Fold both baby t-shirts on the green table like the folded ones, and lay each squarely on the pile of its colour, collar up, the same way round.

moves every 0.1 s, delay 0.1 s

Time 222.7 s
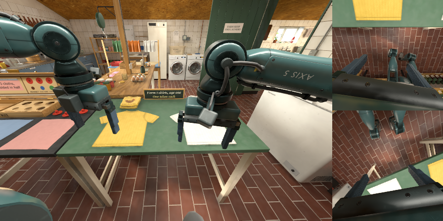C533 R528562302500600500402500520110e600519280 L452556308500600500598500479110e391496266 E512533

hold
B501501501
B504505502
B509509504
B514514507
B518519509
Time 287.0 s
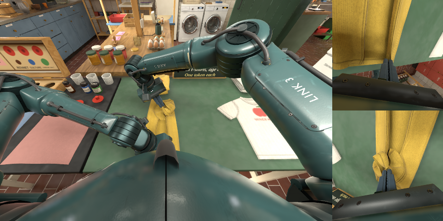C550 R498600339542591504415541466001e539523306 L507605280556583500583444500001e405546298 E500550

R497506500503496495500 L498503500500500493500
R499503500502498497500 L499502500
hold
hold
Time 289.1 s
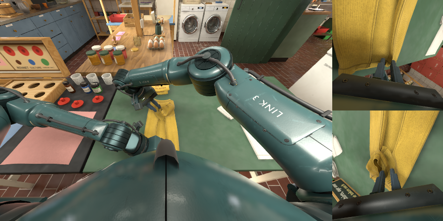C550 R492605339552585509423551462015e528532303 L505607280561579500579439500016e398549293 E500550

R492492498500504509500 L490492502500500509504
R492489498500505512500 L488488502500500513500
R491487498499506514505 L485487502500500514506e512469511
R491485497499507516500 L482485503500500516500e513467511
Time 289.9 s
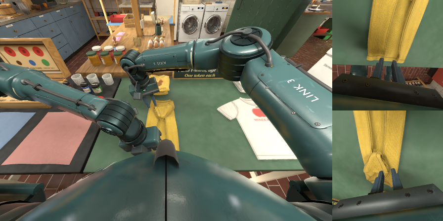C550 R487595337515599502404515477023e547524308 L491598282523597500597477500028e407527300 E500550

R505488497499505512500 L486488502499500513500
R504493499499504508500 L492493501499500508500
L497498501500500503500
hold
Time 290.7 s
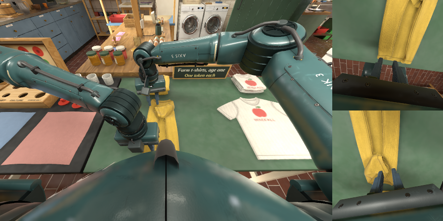C550 R490592334503600500403503478023e559522309 L486595283510600499599490495028e410523301 E500550

R519500480500487500500 L494500500501516501500e497495496
R521501478500486500500 L494501500501518502500e498497498
R521501478499486500500 L494501500501517502500e498499498
R519501479499486501500 L494501500501517502500e498499499
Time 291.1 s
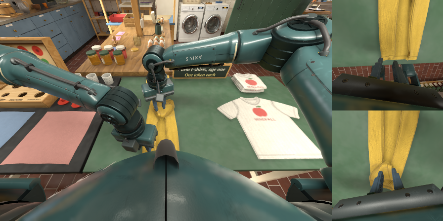C550 R499591326503600501409503459023e569520308 L484594283507600499595493471028e408521300 E500550

R518502479499486501500 L494502500501518502500e498500499
R517501480500486500500 L495502500501518502500e499500500
R516502480500485500500 L495503500501517502500
R514502481499485500500 L496503500501517502500
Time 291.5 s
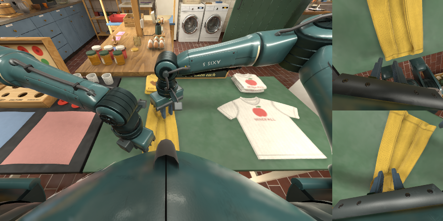C550 R506592317501600501420502440023e578519307 L482595283504600499585496447028e408521300 E500550

R513502481499486500500 L497503500501517502500
R511502481499486500500 L497502500501517502500
R509502481500486501504 L498502500501518502500
R506503482500486501500 L499503500501518502500
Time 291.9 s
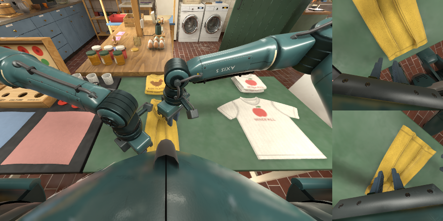C550 R511593309500600501434501425027e584520305 L480596283501600500568499427028e409521300 E500550

R504503481499485500500 L499504500501517501500
R503505478499484500500e501498499 L499505500500517501500e503499501
R503506476500483500500e500500500 L500506500500517500500
R503508475500482500500e499502501 L501506500500518500500
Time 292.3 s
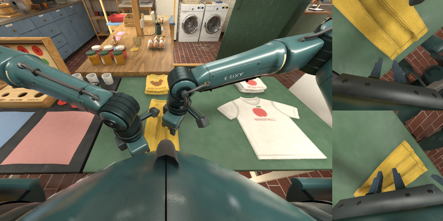C550 R512595300500600500454500411027e585520305 L480598283500600500547500412028e410521301 E500550

R502510476500483500500 L501508500500517500500
R502513476500483500500 L501509500500517500500
R502514477500482500500 L502509500500518500500
R502515478500482500500 L503510499500518500500
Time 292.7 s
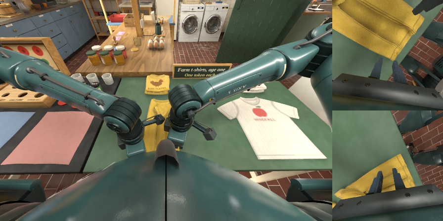C550 R513600289500600500478500402027e584522306 L481602283500600500522500402028e411523302 E500550

R501515479500483500500 L503511499500517500500
R501513483500486500500 L503509499500514500500
R500510488500490500500 L503507500500510500500
R500505494499495500500 L502504500500505500500
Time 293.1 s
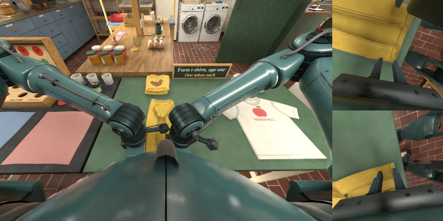C550 R513606282500600500499500400027e580526307 L482606283500600500501500400028e414526303 E500550

L500501500
hold
hold
R501501501 L500501500
R503509501 L499509499
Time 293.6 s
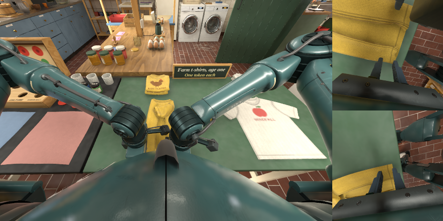C550 R513606282500600500500500400027e581526307 L482606282500600500500500400028e414526303 E500550

R505517501 L498517498
R504514501 L498514499
R502507500 L500507500
R500503500 L500503500
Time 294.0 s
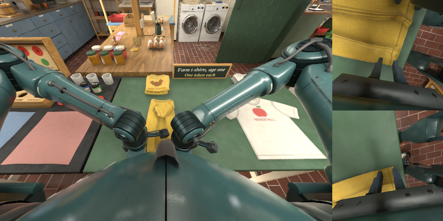C550 R515611282499600500500500400027e581529307 L481611282500600500500500400028e414530304 E500550

R500503500 L500503500
R500503500
R500503500500500499496 L500502500500500500495
R500502501
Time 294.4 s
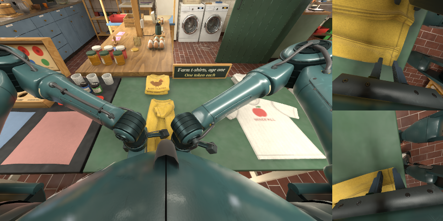C550 R515612282500600500500500400027e581530308 L482611282501600500500500400028e414530304 E500550

R500502502500500500491 L500503501500500500492
L500502502
R501502502500500500497 L500502503500500501496
R500502503
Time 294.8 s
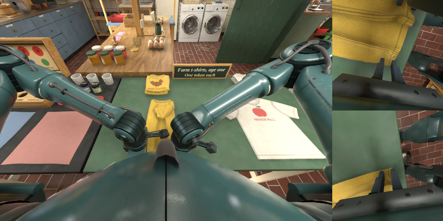C550 R515612282500600500501500400016e581530308 L482611283501600500500500400016e414530304 E500550

R500502503500500499495 L499502503500500500495
R500502503
R500502503500500500497 L500502503500500500497
R501502504 L500502504
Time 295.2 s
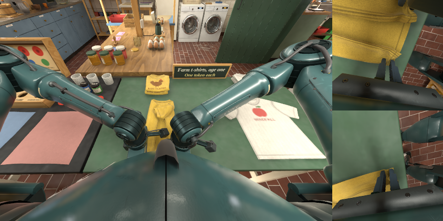C550 R515612283500600500501500400009e581530308 L482611283501600500500500400008e414530304 E500550

R501502503500500500497 L500502504500500501497
R500503503
R500503502 L500502503
R500502502
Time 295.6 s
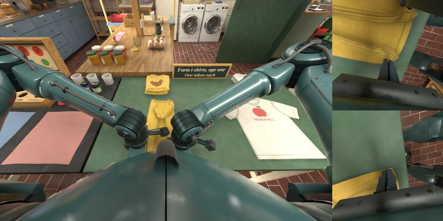C550 R515612284500600500501500400004e582530307 L482611284500600500500500400003e414530304 E500550

hold
L499503502
hold
L499502501
R501503501 L499502501500499500500
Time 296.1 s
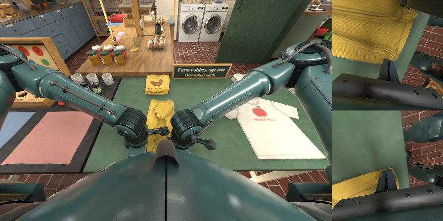C550 R515612285500600500501500400004e582530308 L482611285500600500499500400003e414529304 E500550

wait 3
R501502501
hold
L500503501
hold
R500503501 L499502501
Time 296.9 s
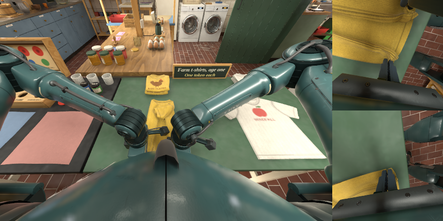C550 R515612285500600500501500400004e582530307 L482611285500600500500500400003e414530304 E500550

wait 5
R501502501 L500503501
hold
hold
R500503500 L499502501
hold
hold
hold
R500502500
L500503501
hold
hold
R500503501 L499502501
hold
hold
hold
R501502500
L500503501
hold
R500503500
L499502501
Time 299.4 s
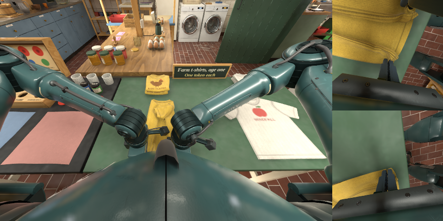C550 R515612285500600500501500400004e582530307 L482611285500600500500500400003e413530304 E500550

hold
hold
hold
L500503501
hold
hold
L499502501
hold
hold
hold
R500502500 L500503501
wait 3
R501497502500501500500 L499497502
R501490503500502500500 L499490503
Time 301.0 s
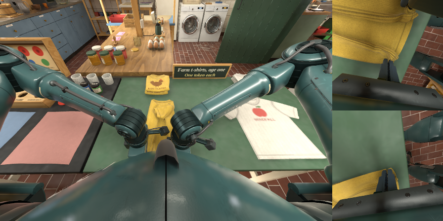C550 R515612285500600500501500400004e582529307 L482611285500600500500500400003e413529304 E500550

R500481505500503500500 L500482505
R500475507500503500500 L500475507500500499500
R500473510500503500500 L500473510
R500474512500504500500 L500474511
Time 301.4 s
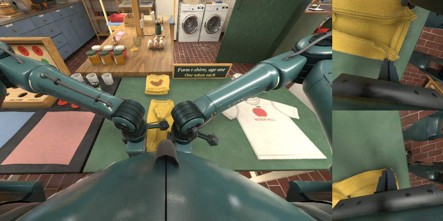C550 R515603287500600500496500400003e585524306 L481603287501600500500500400003e410524301 E500550

R499475513500505500500 L500475513500500499500
R499476514500507500500 L500476514
R500477516500508499500 L500477516500500499500
R500478518500509500500 L500477518500501499500
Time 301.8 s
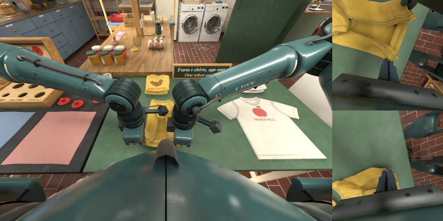C550 R515592293500600500488500401003e588518304 L482592293502600500500500400003e407518299 E500550

R499480520500509500500 L499480520500500498500e494490493
R499482522500509500500 L499482522
R499485524500510500500 L499485524500500499500
R500488525499511500500e499494498 L500488525499500498500
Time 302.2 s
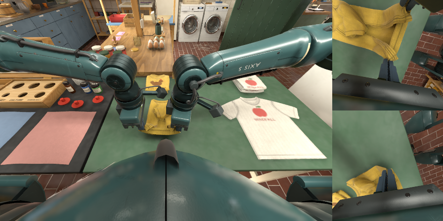C550 R515584302500600500475500403003e589515302 L481584302504600500500500400003e405515296 E500550

R499491526498511499500 L500491526498500498500
R499492527498511499500 L499492527498500498500
R499494528498511500500 L499494527498501499500
R500496528498511500500 L499496527498500499500
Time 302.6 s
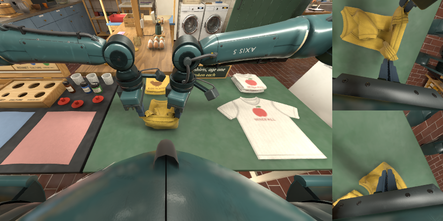C550 R514580313501600497459497409003e588514302 L481579313507600497500497400003e405516297 E500550

R499499527497510500500 L499499527497500498500
R499501527497510499500 L499502527497500498500e507504505
R499505527497510499500 L500505527497501499500e508504506
R500508526497510499500 L500507527497501499500e509507507
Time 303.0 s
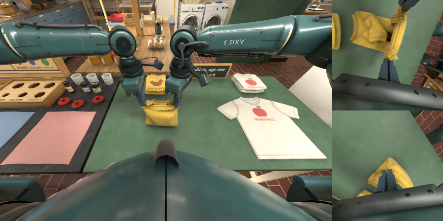C550 R514579325500600492445494416003e584516304 L481579325509599492500492400003e408518299 E500550

R500510526496511499500 L500511526496500498500e510510508
R499512525496511499500 L499513524496500498500
R499515524496510499500 L499515523496500499500
R499517522496509499500 L499517521496501499500
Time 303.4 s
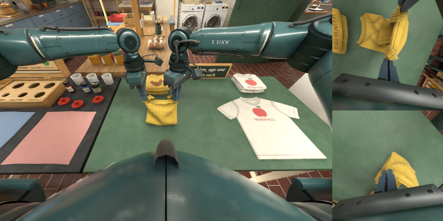C550 R514584336500599486433490427003e579521307 L481584336511598486499486401003e413523303 E500550

R499519520496508499500 L500519520496501499500
R499521518496508498500 L499521518496500499500
R500522517496508498500 L499522516496500499500
R499521515496508498500 L499522514496501498500
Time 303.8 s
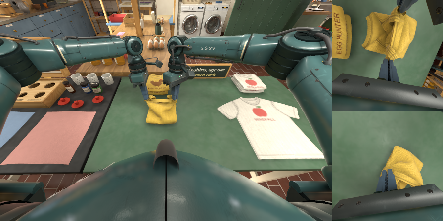C550 R514593344501598479424487436003e571528309 L481593344512597479498479402003e419530306 E500550

R499518510496507499500 L500518510497501499500
R499514506497505499500 L500514506497500499500
R500508503 L500508503
L500502501500500500500
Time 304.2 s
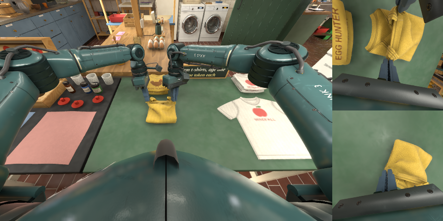C550 R513600348500597474418485444003e566533310 L481600348514596474496474403003e423535307 E500550

hold
hold
hold
hold
hold
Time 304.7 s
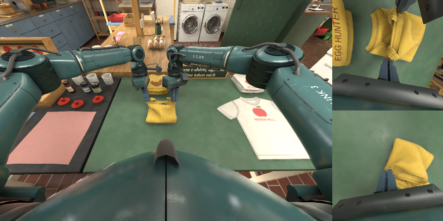C550 R513600348500597474418485444003e567533310 L481600348514596474496475403003e423535307 E500550

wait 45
R499506501499502500500 L501507501498500502500e507501502
R499512502498503499500 L501513502497500503500e514503505
R499515503497503499500e489508501 L502516503496500504500
R498514503498503499500 L501514503497500503500
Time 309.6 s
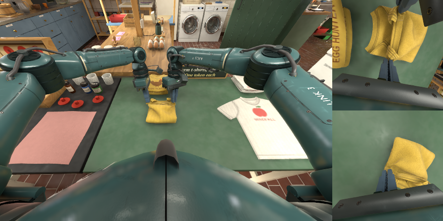C550 R513603348500596472417485447003e564535310 L481603348511595472497472404003e428536309 E500550

R498508502 L501509501498500502500
hold
hold
L500500500
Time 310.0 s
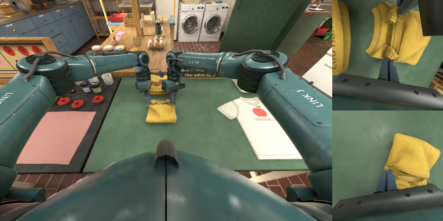C550 R513606349500596471416485449003e562536310 L481606349508595469498469405003e430538309 E500550

R500500500500500500513 L500500500500500500513
R500499501 L500499502
R500498503500501500516 L500498504500500500517
R500498504501502500500 L500498505
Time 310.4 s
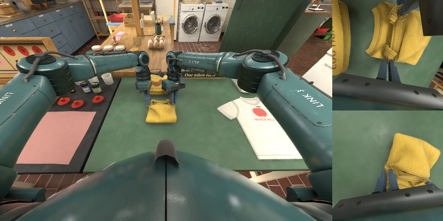C550 R513606349500596471415485449017e562536310 L481606349508595469498469405016e431538309 E500550

R500499505502503499500 L500499505
R500499507503504499500 L500499506
R500499509504504499500 L500499508
R500497509504505499500 L500497509
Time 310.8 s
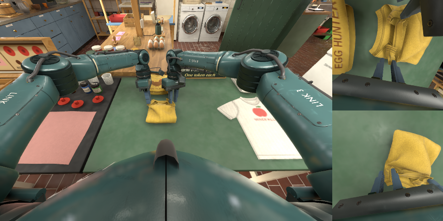C550 R513605352500597474413487452020e562536310 L481605352508595469498469405020e433538310 E500550

R500494509505505499500 L500494509501500500500
R502488507507505499500 L499489508505500501500
R505483504508505499500 L498483505510500503500
R511477500509505499500 L496476500513500504500
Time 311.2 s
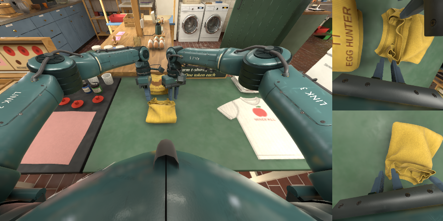C550 R513602355500599483410493458020e565531310 L481602355507596474498474404020e433535310 E500550

R516473495509505500500 L494473495513499504500
R523472490510505500500 L493472489513499504500
R525476486509504500500 L494475486511500503500e475474489
R517485490 L497485490507500502500
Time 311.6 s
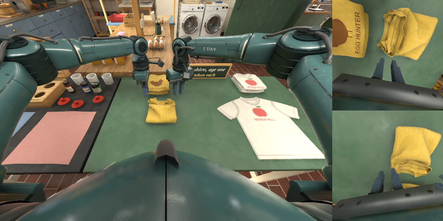C550 R521591353500600498407499464020e581521306 L479591353502600493500493400020e421524306 E500550

R506495496501501500500 L499495496
hold
hold
R507498496 L503500495500500500500
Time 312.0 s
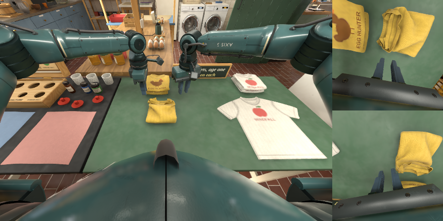C550 R524588351500600500406500466020e583520305 L478588351501600497500497400020e420522305 E500550

R515497492500501500500 L505501490501500500504
R525494487500502500500e525491488 L508500485503500500500
R531492482500502500500 L510500481504500500500
R534491479500503500500 L511500478504500501500
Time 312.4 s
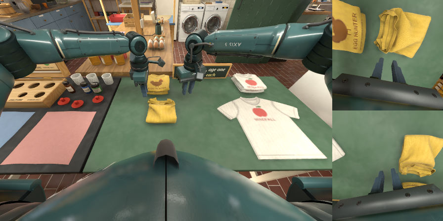C550 R532586347500600500405500467020e593516301 L481588346501600500500500400024e418521304 E500550

R534492479499503500503 L511500479504500501505
R533492479499503500500 L512500479505500500500
R532492478499503500500 L512500480505500500500e500490498
R532491477500503500500 L512500480504500500500e505491500
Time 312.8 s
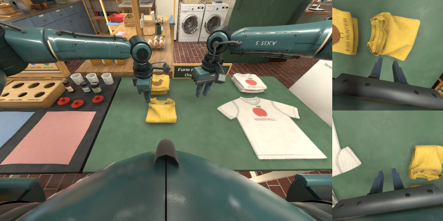C550 R546582338500600500404500471023e608515291 L485588337500600507500507400029e417518303 E500550

R531492476500503499500 L513502481504500501500
R530493475500503499500 L514506482505500500500
R529492474499504500500 L513511482505500500500
R529492473499504500500 L513518483504500500500
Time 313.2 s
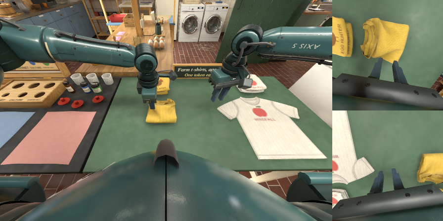C550 R559579327500600501403500476023e620516279 L491590329500599514500514401029e420517304 E500550

R527492473500504500505e522503468 L514523484504500500505
R521495477500503500500 L512521488504500500500
R514496483499502500500 L508517492503500500500
R507498491 L504510496
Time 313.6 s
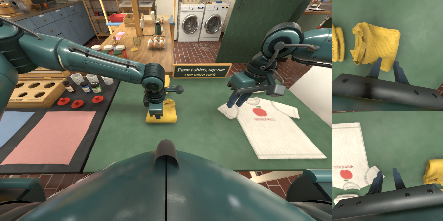C550 R569576317500600501402500481028e628518267 L496598323500598520500520402034e425520307 E500550

R502499497500501499500
hold
R500500501500500500500
R500500501
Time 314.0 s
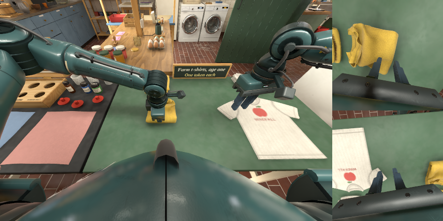C550 R571576315500600500402500482028e628518266 L496600322500598520500520402034e426521307 E500550

hold
hold
L500502500
L501505500
L501509500
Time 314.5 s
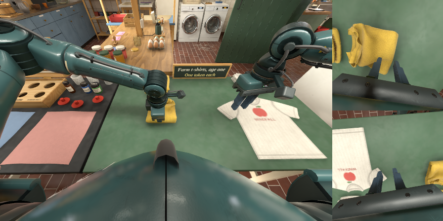C550 R571576315500600500402500482028e628518266 L496601322500598520500520402034e426521307 E500550

L501512501
L501513500
L501512500
L501509500
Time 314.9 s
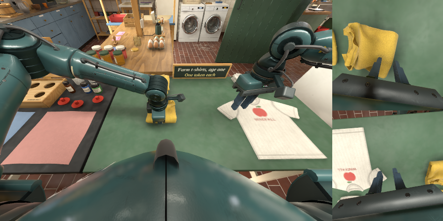C550 R571576315500600500402500482028e628518266 L497606322500598520500520402034e427524308 E500550

L501507500
L501504500
hold
L500500500
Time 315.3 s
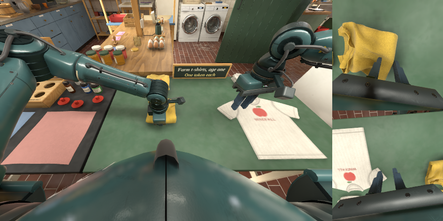C550 R571576315500600500402500482028e628518266 L497608322500598520500520402034e428525308 E500550

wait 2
L500502500
L500506500
L500508501
L500506501
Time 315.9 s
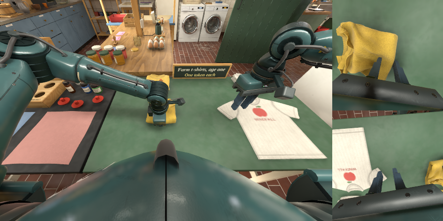C550 R571576315500600500402500482028e628518266 L497610322500598520500520402034e428527308 E500550

hold
L500502500500500500495
L500503501
L500503502500500500490
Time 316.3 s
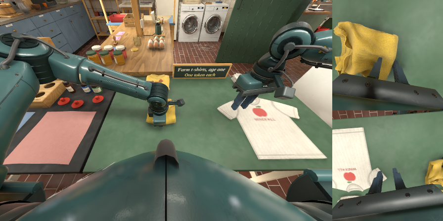C550 R571576315500600500402500482028e628518266 L497611322500598520500520402029e428527308 E500550

L500502502
L499502502500500500497
L499502502
L500502502500500501494
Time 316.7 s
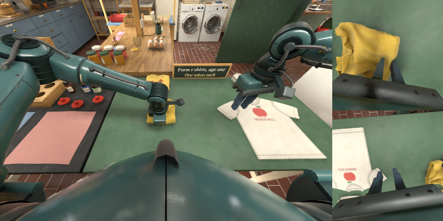C550 R571576315500600500402500482028e628518266 L497611323500598521500521402019e428528309 E500550

L500502503
L500502502499500500495
L499502502
L499502502500500500496
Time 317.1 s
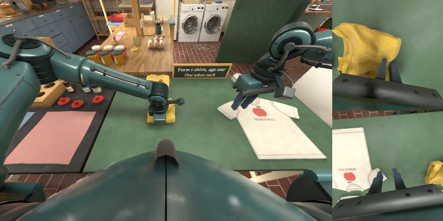C550 R571576315500600500402500482028e628518266 L497611324500598521501521402010e428528309 E500550

L499502503
L500502503
L500502503
hold
